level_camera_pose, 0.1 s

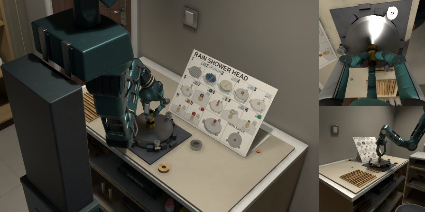R -2 1046 1302, 1 100 1, -98 1 -18, 16, tips 0 -15 152, 15 9 152, -14 8 152. Base. Camera 1171, 2 61 79, 100 -3 0
R500762576501600501402501482016t500500500i500500500m500500500 B500500500

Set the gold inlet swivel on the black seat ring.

R500763575501600501402501482001t500513494i485491492m516490491
